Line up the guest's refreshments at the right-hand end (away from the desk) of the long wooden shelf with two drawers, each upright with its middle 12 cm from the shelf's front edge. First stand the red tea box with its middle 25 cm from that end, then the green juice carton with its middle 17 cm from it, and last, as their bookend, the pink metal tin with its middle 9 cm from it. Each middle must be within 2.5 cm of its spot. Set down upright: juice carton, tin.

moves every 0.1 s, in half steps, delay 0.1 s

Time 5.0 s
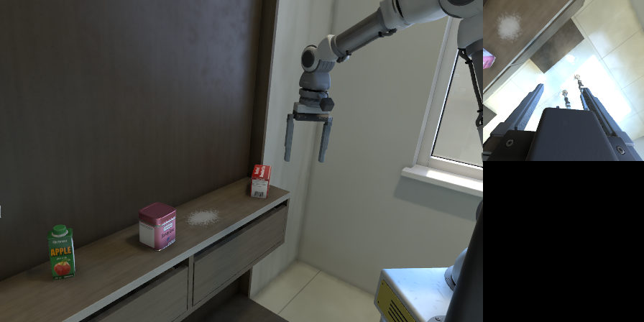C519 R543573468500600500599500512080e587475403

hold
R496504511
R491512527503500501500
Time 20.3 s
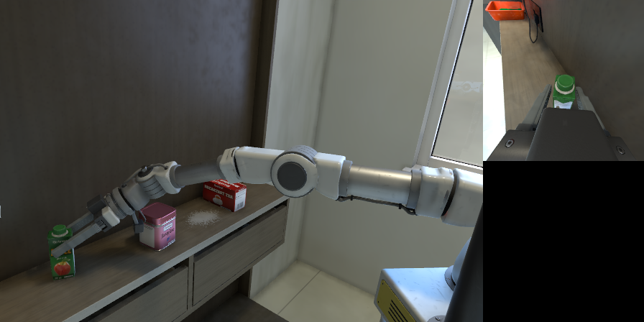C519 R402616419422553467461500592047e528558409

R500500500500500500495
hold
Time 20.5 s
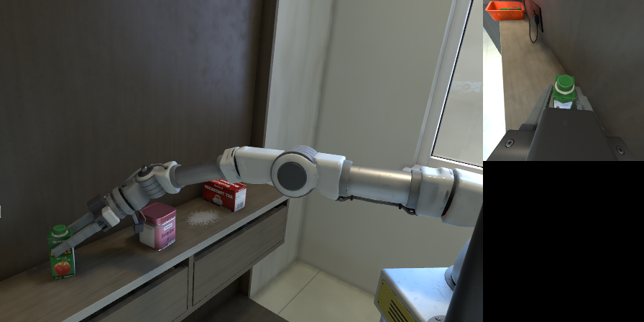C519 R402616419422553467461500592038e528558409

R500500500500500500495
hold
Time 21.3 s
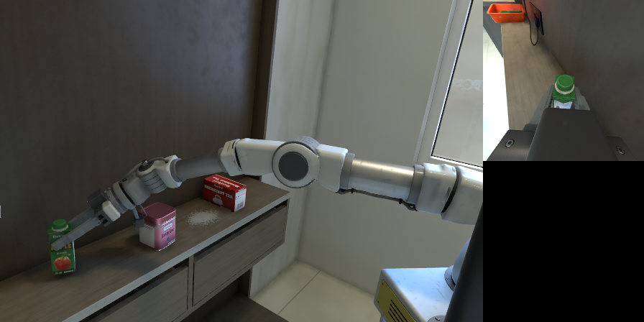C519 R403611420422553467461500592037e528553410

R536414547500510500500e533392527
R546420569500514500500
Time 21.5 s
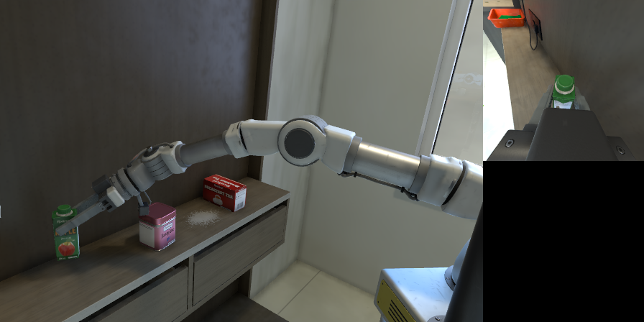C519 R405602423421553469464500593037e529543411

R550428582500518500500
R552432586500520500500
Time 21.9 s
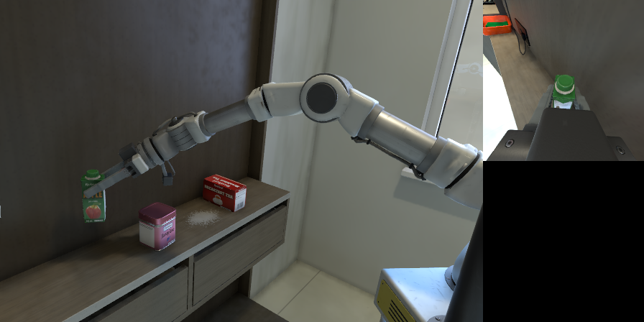C519 R416588440417553480476500597037e539524417

R562458592500522500500
R568470596500522500500
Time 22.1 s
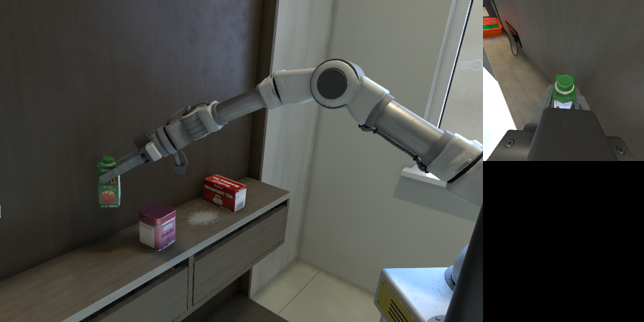C519 R422583449416553487484500599037e543517419

R571484597500522500500
R572492594500522500500e548472530
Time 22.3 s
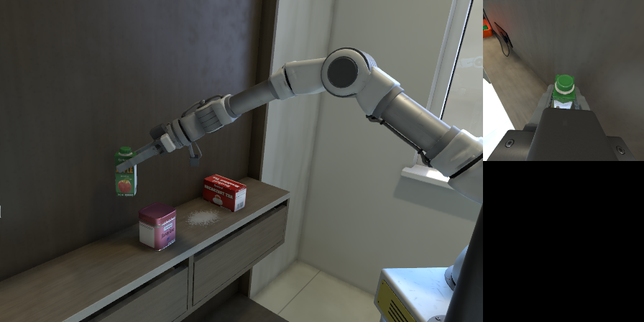C519 R429580459415553493492500600037e548512421

R576498594500522500500e549476532
R578502594500522500500e545482529
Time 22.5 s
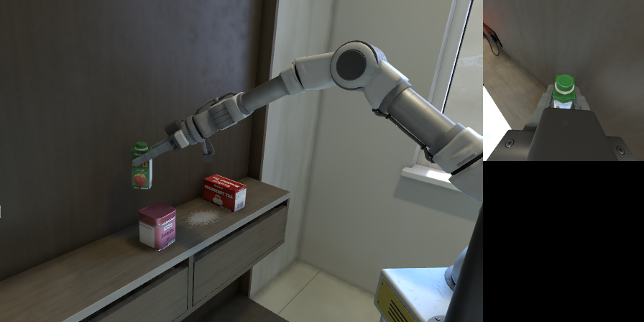C519 R437580469415553500500500600037e553509424

R576502594500522500500e542484527
R576502594499522498500e539488526
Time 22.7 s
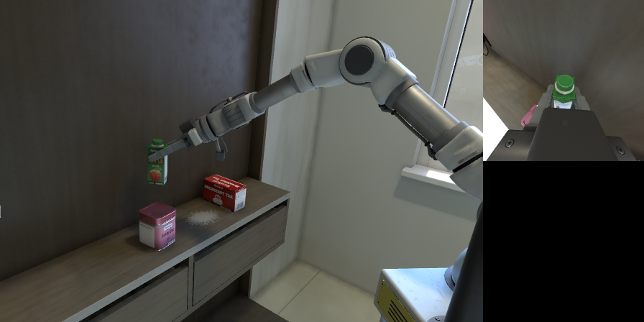C519 R445580479415553507508500600037e558507427

R576500594500522500500e538490524
R578502594500522500500e537494522
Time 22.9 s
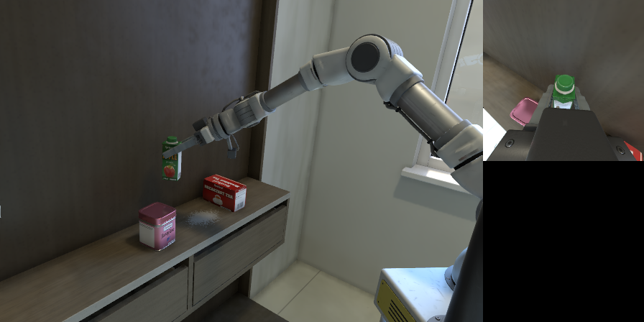C519 R453580488416553513516500599037e562506430

R577500592500522500500
R577500592500522500500
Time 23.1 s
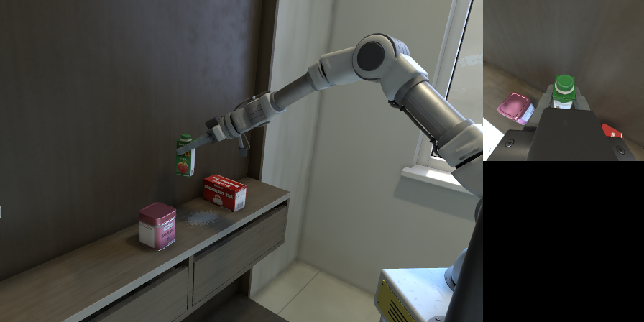C519 R461580498418553520524500597037e566505432

R579502595500522500500
R579504595500522500500
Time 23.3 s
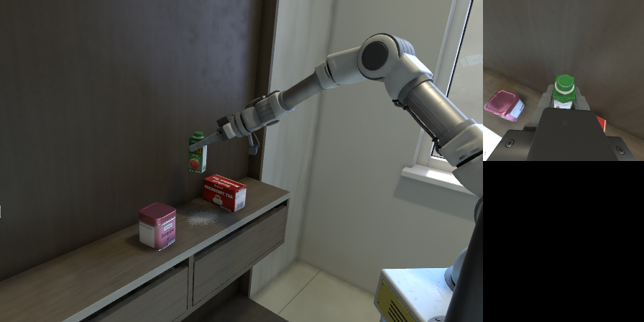C519 R469580508419553527531500595037e569505434

R578504594500522500500
R578504594500522500500
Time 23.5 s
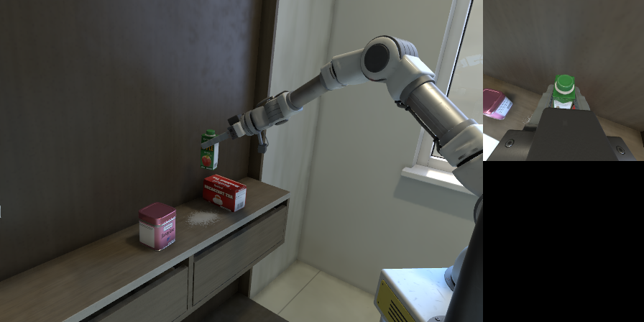C519 R477581518422553533539500592037e572506437

R577510592500522500500
R575516588502522499500
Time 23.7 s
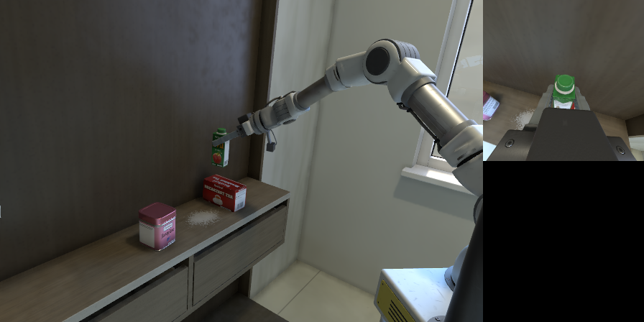C519 R486582527425553539546500589037e574507439

R565528575502520499500
R551540560500516500500
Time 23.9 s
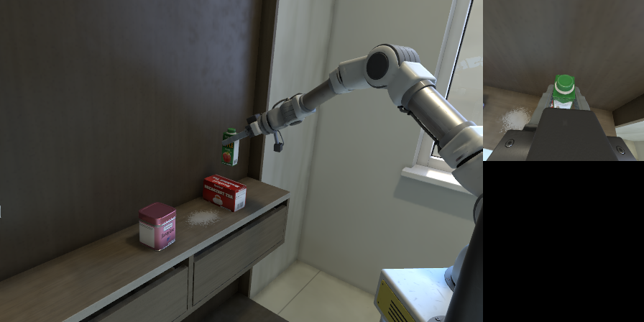C519 R493584536428553545552500585037e576509442

R537564540500514500500
R525578526501512502500
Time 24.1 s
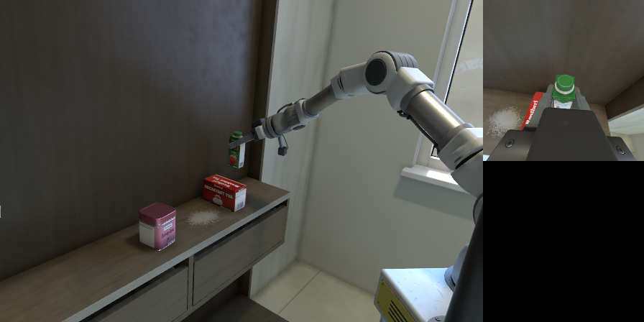C519 R498589542431553548557500582037e577512444

R514590511500510500500
R506586504500506500500
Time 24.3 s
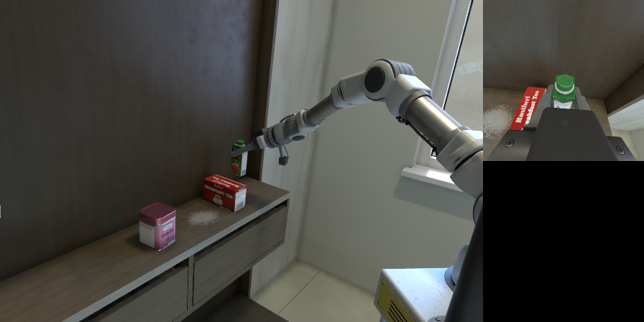C519 R500598544432553551560500580037e579517448

R502566499e505540520
R502540499
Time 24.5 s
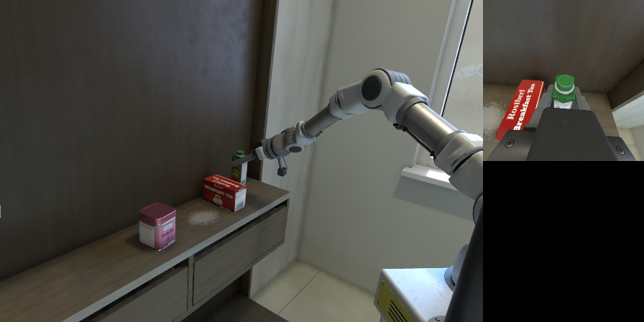C519 R501607544433553552562500579037e579522451

R502518499
R498508496
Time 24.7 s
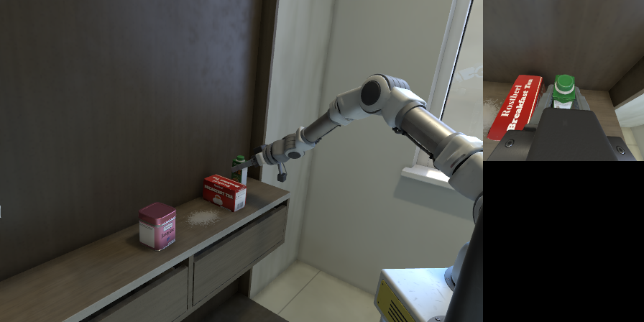C519 R501610544433553552562500579037e580525452

R500504500
hold
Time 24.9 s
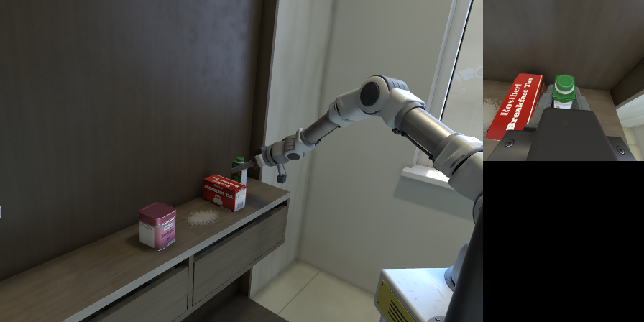C519 R501611544433553552562500579037e579526452

hold
hold
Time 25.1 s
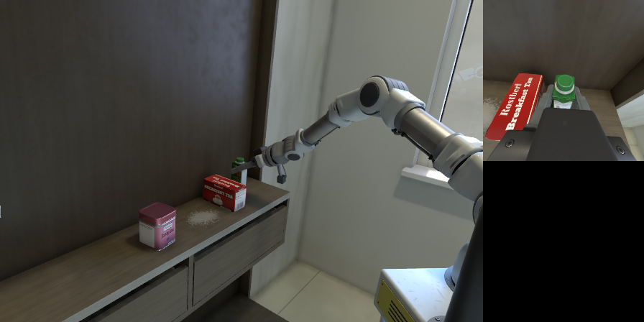C519 R501611544433553552562500579037e579526452

R500510500
R500524500
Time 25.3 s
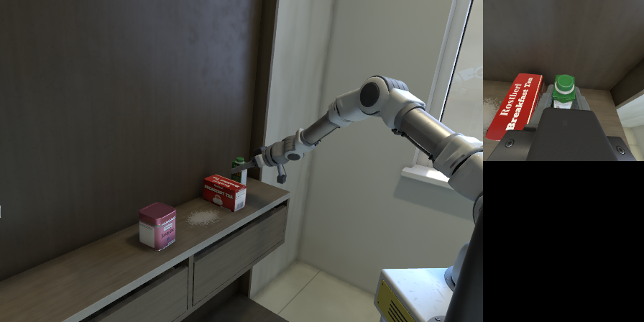C519 R501611544433553552562500579037e579526452

R500528500
R500520500
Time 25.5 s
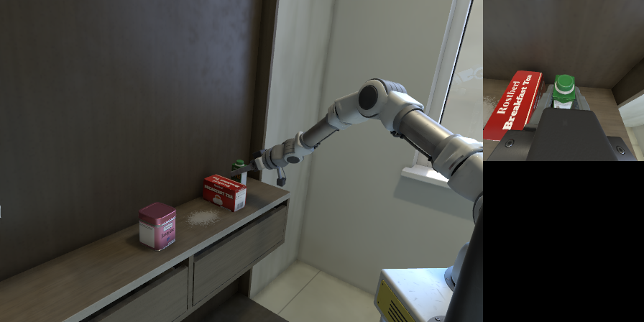C519 R501614544433553552562500579037e579528453

hold
hold
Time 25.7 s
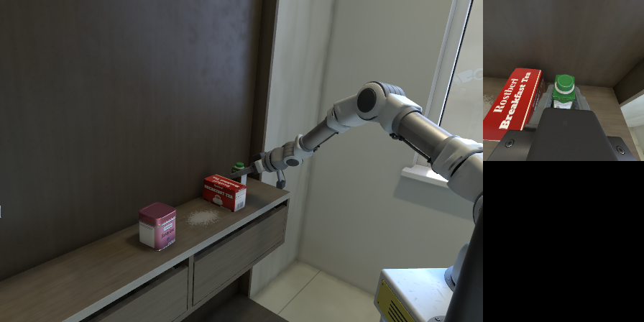C519 R501616544433553552562500579037e579530453

R499504498500500500513
hold
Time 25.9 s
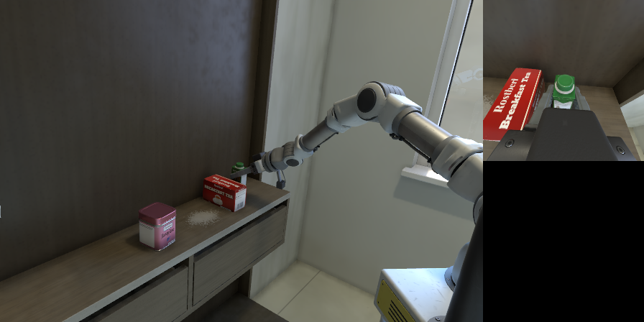C519 R501616544433553552562500579037e579530453

R500502500
hold
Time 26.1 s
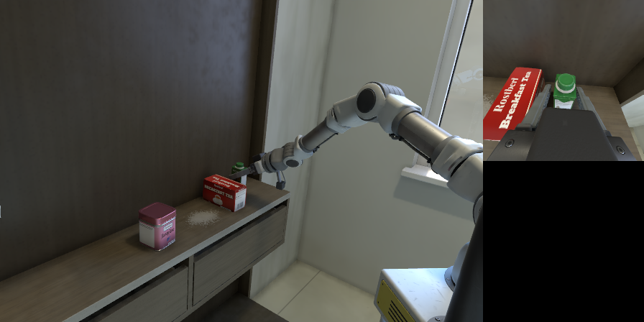C519 R501616544433553552562500579050e578530453

hold
hold
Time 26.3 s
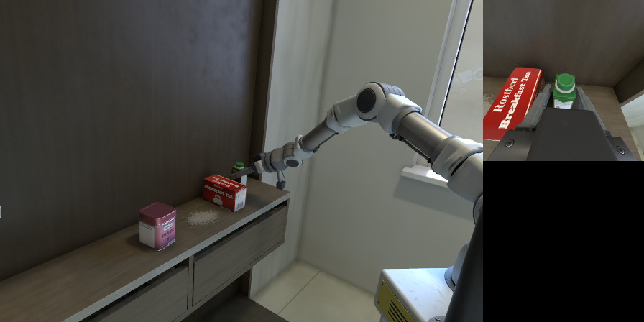C519 R501616544433553552562500579050e578530453

R511490490
R525480479
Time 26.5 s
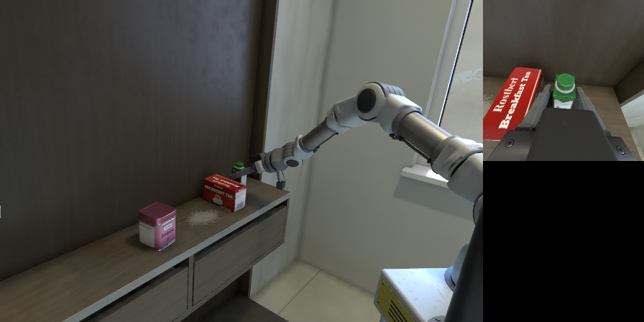C519 R501616544433553552562500579050e579529453

R543466469
R550462461
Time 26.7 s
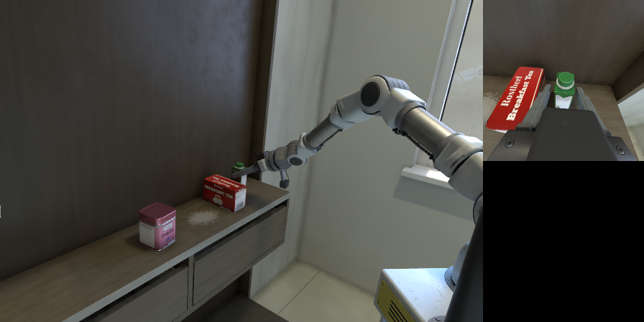C519 R504613541433553552562500579050e580526452

R546460458
R536468454500500500530
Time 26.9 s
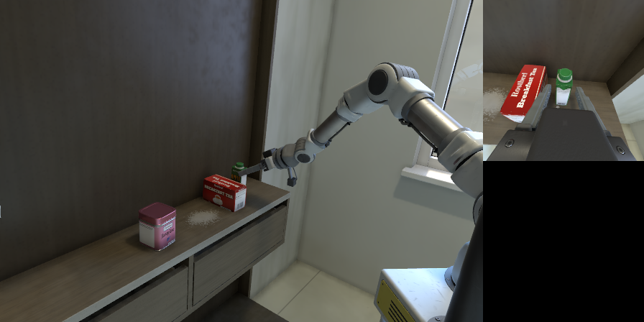C519 R510609537433553553562500579050e582519450

R518480440
R497488424500498500500
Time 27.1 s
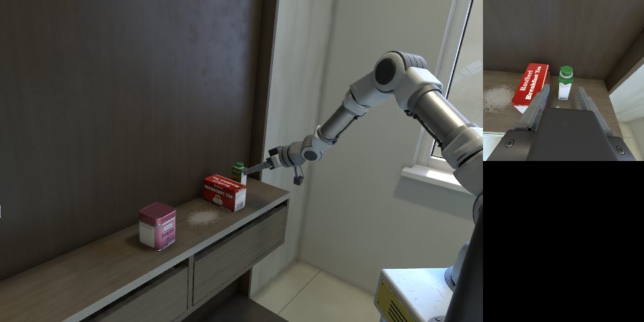C519 R513606532433553553562500578064e583512447

R479498410500496500500
R468506400499494498500
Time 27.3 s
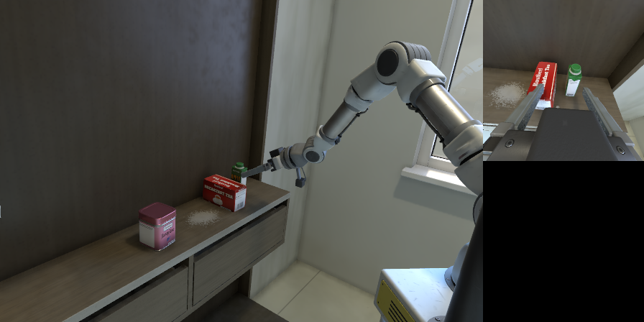C519 R512605524433553552561500579080e582507443

R456510395499494498500
R453512396500496500500
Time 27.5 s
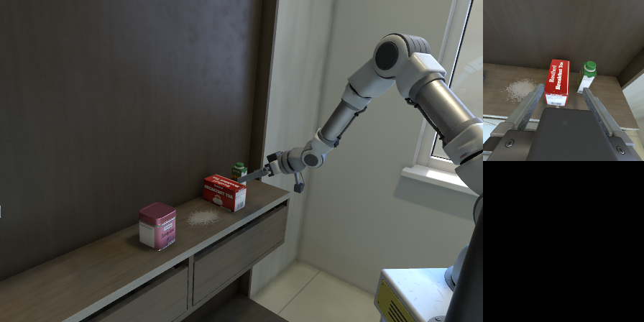C519 R508606513432553551560500580080e579504439

R452514399500496500500e447486454
R452516399500496500500e447488454
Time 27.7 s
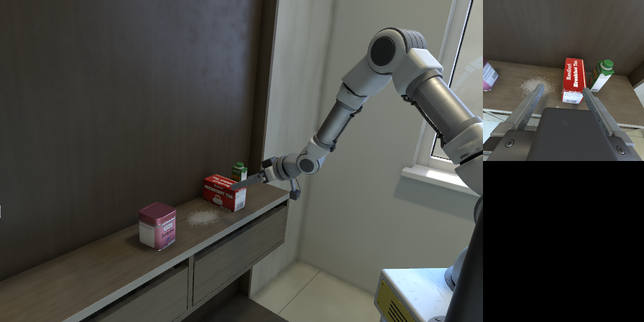C519 R503607502431553550559500581080e574501434

R451516397500494500500e449492453
R453516401
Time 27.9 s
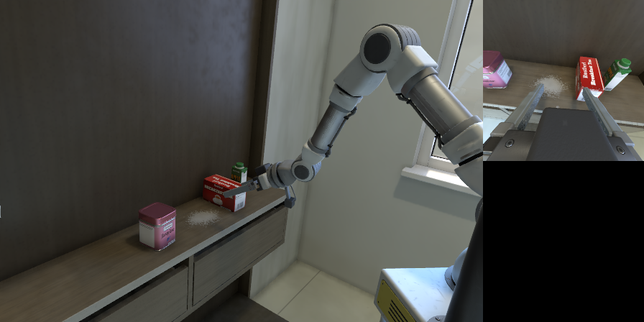C519 R498609492431553549557500582080e568500429

R450516400498496501500
R449516398500496500500
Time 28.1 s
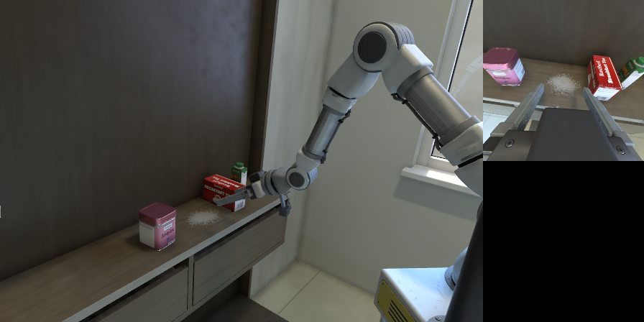C519 R493610481430553548556500583080e563500424

R450516400500494500500
R447518399500494500500
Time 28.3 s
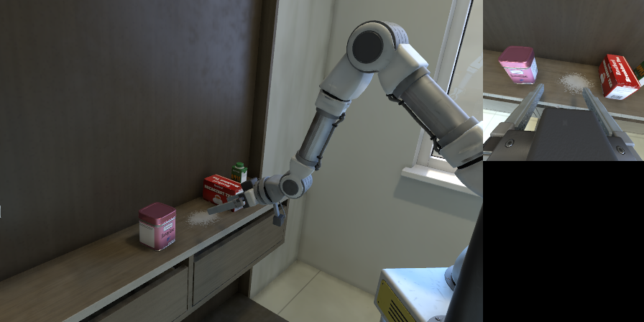C519 R488612471429553547555500584080e558500420

R445520404
R443524408500496500500
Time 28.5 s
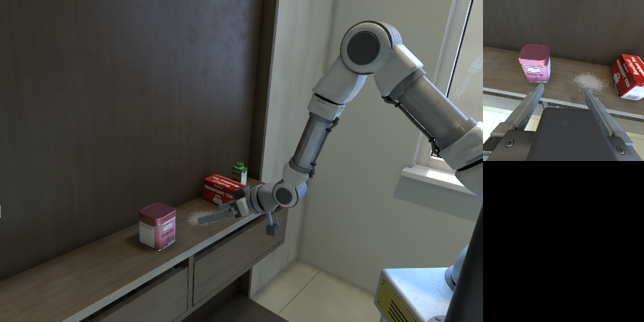C519 R483614461428553545553500585080e554500415

R443528427
R449528453
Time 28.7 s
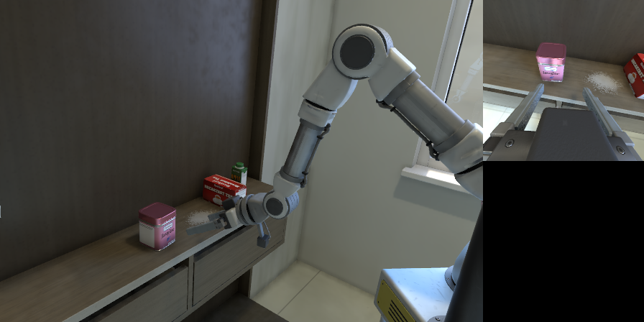C519 R476617451427553544552500585080e549502410

R461522479
R475516494
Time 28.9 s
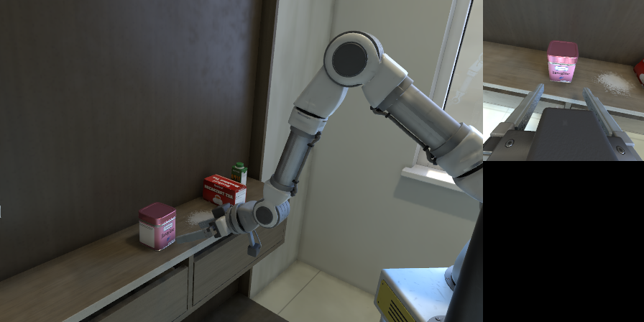C519 R471619447427553544552500585080e545505407

R487510502
R492506502
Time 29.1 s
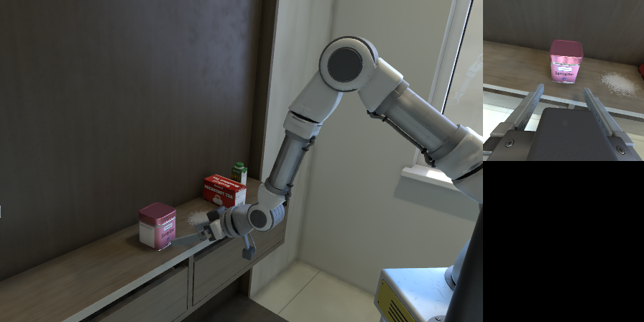C519 R469621447427553544552500585080e543507406

hold
hold
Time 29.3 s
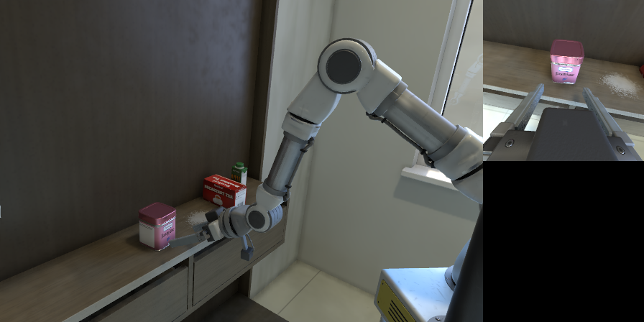C519 R468621447427553544552500585080e542508406

hold
R488510508
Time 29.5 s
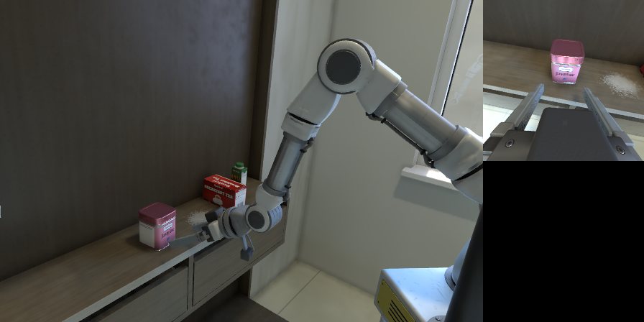C519 R468621447427553544552500585080e542508406

R476520516500498500500
R464530526
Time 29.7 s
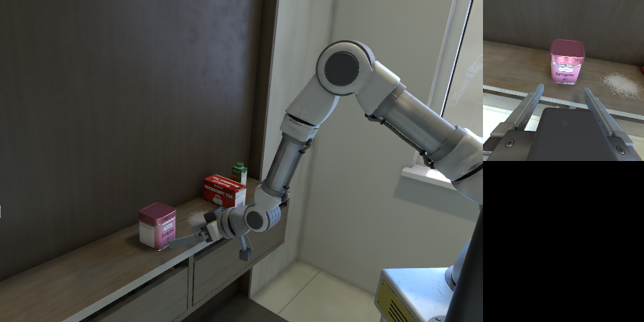C519 R467623448427553544552500586080e542509406

R457532530500498500500
R456526528
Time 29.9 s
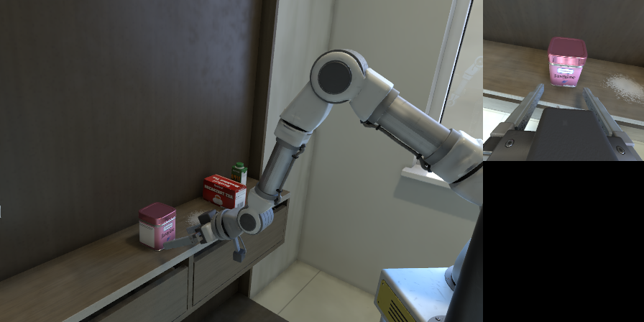C519 R463626451427553544551500586080e540512408

R460514523
R462504523
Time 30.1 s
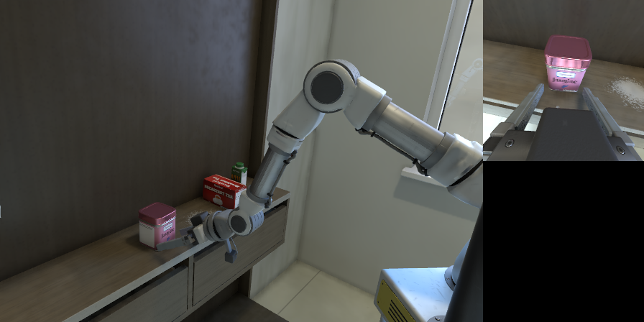C519 R458628454427553543551500586080e538517410

R462502523
R461500525
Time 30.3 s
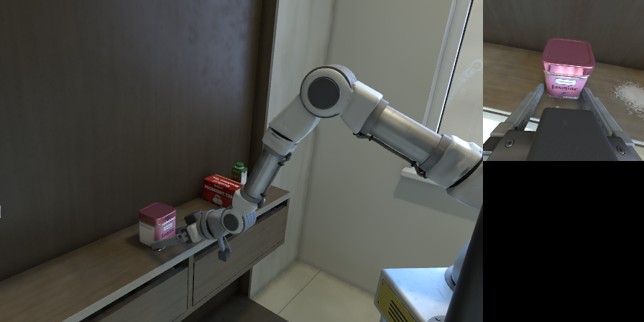C519 R454629456427553543551500586080e537519410

R462502523
R466502521
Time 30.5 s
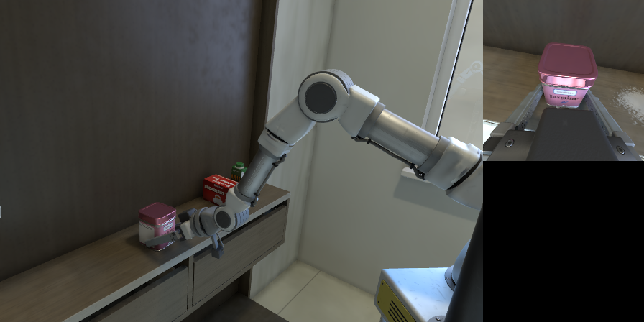C519 R450629459427553543551500586080e536522411

R472502516
R483500510
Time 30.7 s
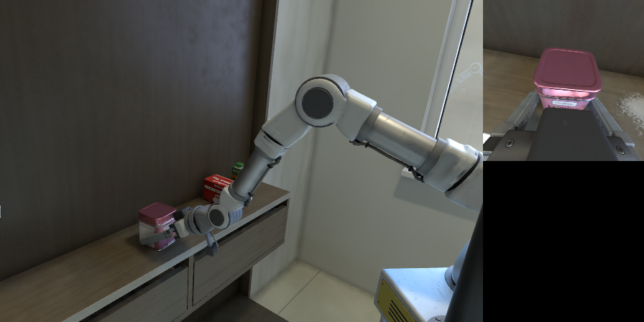C519 R447629461427553543551500586080e536524412

hold
hold
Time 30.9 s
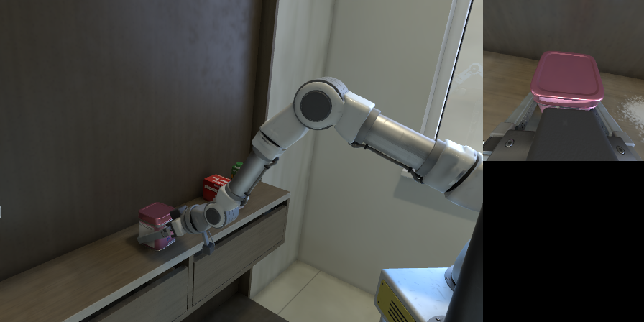C519 R445629462427553543551500586080e535525412

hold
R500500500500500500494
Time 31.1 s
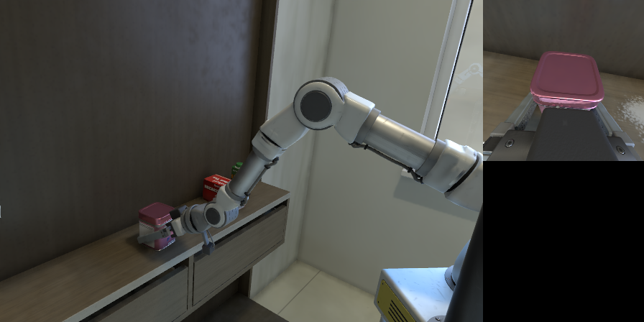C519 R445629462427553543551500586080e535525412

hold
R500500500500500500494
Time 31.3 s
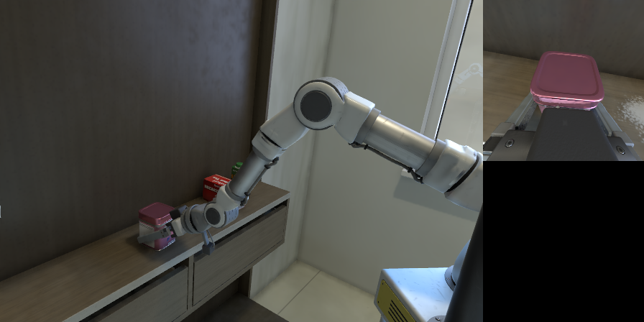C519 R445629462427553543551500586074e535525412

R500500500500500500494
hold
